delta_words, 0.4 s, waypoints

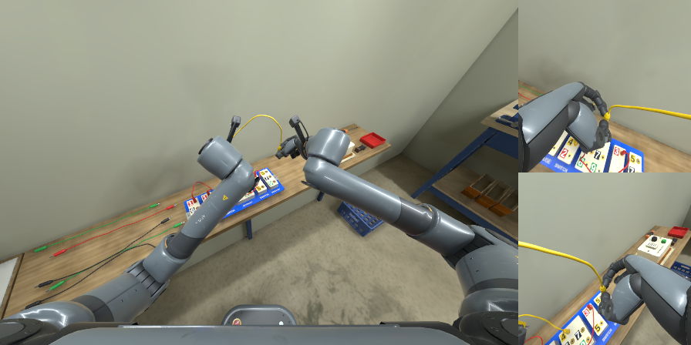R 67 389 443, -68 70 24, 49 18 85, 0, tips 17 36 108, 25 57 109, 6 45 63, -14 43 56. L -95 388 437, 41 70 59, 89 -16 -43, 0, tips 17 -36 108, 25 -57 110, 6 -45 64, -14 -44 56. Base. Head 0 48. Camera 624, 0 74 67, 100 0 0

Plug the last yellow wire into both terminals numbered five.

R right 2 away 11 open 1t503511495i499487491m500500499r500500500 L down 2 away 7t504486491i499511493m500500500r500500499 B500500501
